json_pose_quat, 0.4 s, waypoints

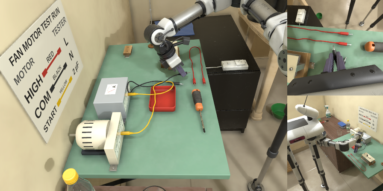R 577 -201 902, -43 -18 -88, -39 92 1, 11. Base. Camera 573 607 1485, 17 -74 -65, -99 -12 -11
{"arm": {"position": [0.577, -0.201, 0.902], "rotation": [0.237, 0.192, -0.951, 0.044], "gripper": 0.011}, "base": [0.000, 0.000, 0.000]}

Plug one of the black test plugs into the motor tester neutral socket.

{"arm": {"position": [0.584, -0.183, 0.991], "rotation": [0.247, 0.012, -0.969, -0.005], "gripper": 0.000}}
